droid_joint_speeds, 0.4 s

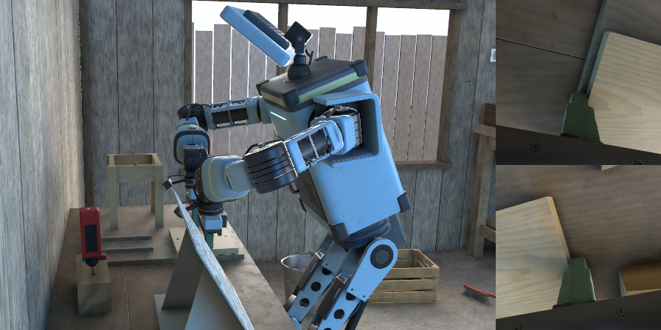R joints 103 27 -104 113 -106 70 -91, 388 -55 829, 0 12 -99, 1 -99 -12, 0. L joints 104 47 -107 122 73 -67 80, 383 168 827, 0 -13 -99, 3 -99 13, 0. Torso joints 440. Base. Camera 623 1717 1405, -21 -95 -21, -98 21 2

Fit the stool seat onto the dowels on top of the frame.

[0.18, 0.05, 0.16, 0.13, 0.24, 0.14, 0.00, 1.00, 0.20, 0.06, 0.13, 0.16, 0.23, -0.17, 0.02, 1.00, 0.000, 0.000, 0.000, 0.000]
